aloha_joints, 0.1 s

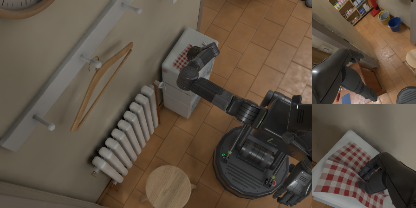R joints 155 86 57 99 -52 -74 -109, -216 -647 755, 0 1 -100, -2 -100 -1, 9, tips 14 29 125, 21 54 126, 4 52 125, -13 47 122, -28 49 109. L joints 169 -9 -103 28 126 -115 41, 357 -26 1393, -9 0 -100, -100 0 9, 96, tips 15 12 123, 21 -106 124, 4 -106 125, -13 -107 122, -28 -104 102. Torso joints 191. Camera 661 -285 2447, -28 -22 -93, -52 85 -5
[2.958, -0.155, -1.794, 0.486, 2.193, -2.007, 0.708, 1.00, 0.015, 0.012, 0.123, 0.021, -0.106, 0.124, 0.004, -0.106, 0.125, -0.013, -0.107, 0.122, -0.028, -0.104, 0.102, 2.710, 1.496, 1.001, 1.728, -0.899, -1.286, -1.899, 0.09, 0.014, 0.029, 0.125, 0.021, 0.054, 0.126, 0.004, 0.052, 0.125, -0.013, 0.047, 0.122, -0.028, 0.049, 0.109, 0.191]

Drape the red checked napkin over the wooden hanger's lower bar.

[2.958, -0.158, -1.794, 0.483, 2.192, -2.008, 0.707, 1.00, 0.015, 0.012, 0.123, 0.021, -0.106, 0.124, 0.004, -0.106, 0.125, -0.013, -0.107, 0.122, -0.028, -0.104, 0.102, 2.714, 1.504, 1.006, 1.725, -0.889, -1.285, -1.907, 0.03, 0.015, 0.029, 0.125, 0.021, 0.048, 0.125, 0.004, 0.047, 0.125, -0.013, 0.047, 0.122, -0.028, 0.049, 0.109, 0.191]
